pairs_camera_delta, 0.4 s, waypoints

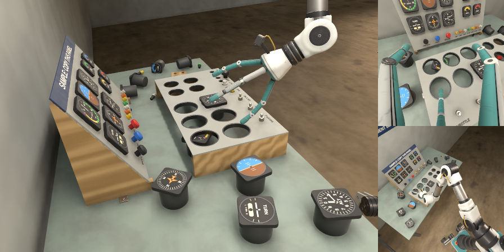R 103 -82 865, -77 49 42, 42 -11 90, 175, tips 0 -96 200, 84 48 200, -83 48 199. Base. Camera 1392, -8 -85 -53

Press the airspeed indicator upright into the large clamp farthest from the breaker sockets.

position x=+0 y=+11 z=-15 rotation rx=-2.4 ry=-24.1 rz=-10.3 index index_x=+0 index_y=+0 index_z=+0 middle middle_x=+0 middle_y=+0 middle_z=+0 | base forward=+0 left=+0 turn_left=+0.0
